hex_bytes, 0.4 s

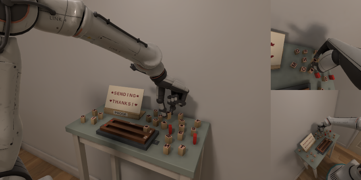R 137 355 702, 0 100 -1, 83 0 56, 5, tips 21 47 176, 22 85 178, 9 62 95, -14 58 84, -30 58 76. Base. Camera 1238, -1 33 94, 100 3 0

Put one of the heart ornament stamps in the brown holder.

74E40B6D88A97DD43CFFF80080080080C7FD7FD8028107D380180E7E37FB80A7E6800800800
